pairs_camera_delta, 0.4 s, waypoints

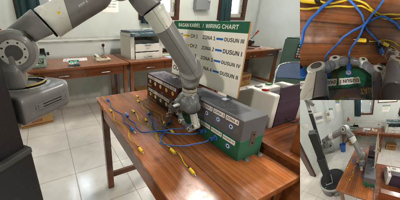R 164 123 924, 1 86 51, -47 -45 76, 1, tips 0 -16 158, 30 106 171, 0 9 160, -30 105 171. Base. Camera 494, 0 -93 -37

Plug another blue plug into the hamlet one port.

position x=+13 y=-5 z=+7 rotation rx=+0.8 ry=-4.7 rz=-3.8 grip=-1 thumb thumb_x=+0 thumb_y=+4 thumb_z=-2 index index_x=+0 index_y=+4 index_z=-2 middle middle_x=+0 middle_y=-5 middle_z=-2 ring ring_x=+0 ring_y=+4 ring_z=-2 | base forward=+0 left=+0 turn_left=+0.0
